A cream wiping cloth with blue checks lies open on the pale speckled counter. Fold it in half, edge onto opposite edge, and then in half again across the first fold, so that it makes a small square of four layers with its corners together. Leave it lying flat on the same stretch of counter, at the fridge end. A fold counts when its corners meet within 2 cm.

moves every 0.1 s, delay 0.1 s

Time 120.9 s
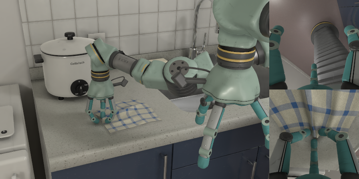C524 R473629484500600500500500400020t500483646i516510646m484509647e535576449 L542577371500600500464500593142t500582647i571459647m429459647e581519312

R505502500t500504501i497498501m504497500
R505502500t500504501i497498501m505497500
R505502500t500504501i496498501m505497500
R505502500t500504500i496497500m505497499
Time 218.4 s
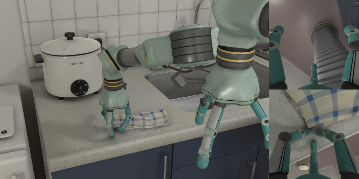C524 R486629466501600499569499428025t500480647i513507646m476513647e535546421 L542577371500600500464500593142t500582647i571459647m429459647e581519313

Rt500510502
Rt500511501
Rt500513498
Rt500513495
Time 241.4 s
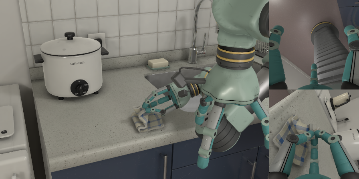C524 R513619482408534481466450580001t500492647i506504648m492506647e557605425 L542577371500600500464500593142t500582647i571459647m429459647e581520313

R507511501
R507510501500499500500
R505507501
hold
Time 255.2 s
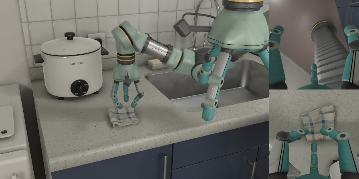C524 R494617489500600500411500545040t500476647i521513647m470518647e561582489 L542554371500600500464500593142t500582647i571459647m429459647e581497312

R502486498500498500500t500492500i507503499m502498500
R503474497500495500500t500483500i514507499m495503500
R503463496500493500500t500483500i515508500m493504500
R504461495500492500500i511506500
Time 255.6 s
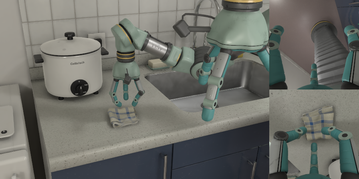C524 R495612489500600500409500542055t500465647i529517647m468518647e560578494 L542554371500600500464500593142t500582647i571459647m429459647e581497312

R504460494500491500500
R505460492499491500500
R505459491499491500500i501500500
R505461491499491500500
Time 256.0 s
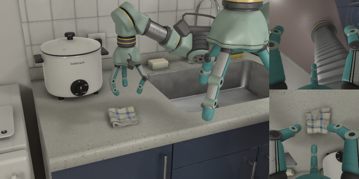C524 R495599486500600501405500532069t500457647i537522647m463521647e558566504 L542554371500600500464500593142t500582647i571459647m429459647e581497312

R504472493
R503485496
R503494498500499500500
R502498500
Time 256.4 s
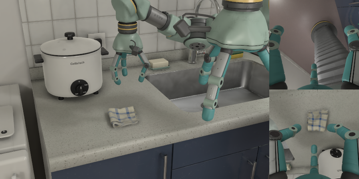C524 R496591484500600500403500525069t500457647i537521647m463521647e557560507 L542554371500600500464500593142t500582647i571459647m429459647e581497312

hold
hold
hold
hold
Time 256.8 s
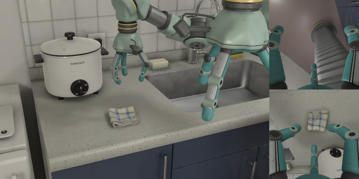C524 R496591485500600500403500525069t500457647i537521647m463521647e557560507 L542554371500600500464500593142t500582647i571459647m429459647e581497312

hold
hold
hold
hold
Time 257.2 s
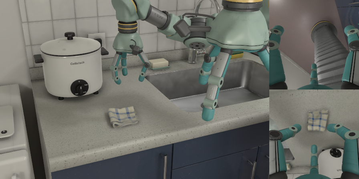C524 R496591485500600500403500525069t500457647i537521647m463521647e557560507 L542554371500600500464500593142t500582647i571459647m429459647e581497312

hold
hold
hold
hold
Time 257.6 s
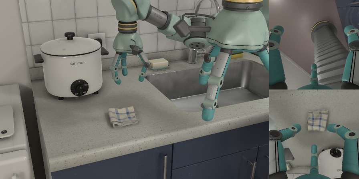C524 R496591485500600500403500525069t500457647i537521647m463521647e557560507 L542554371500600500464500593142t500582647i571459647m429459647e581497312

done
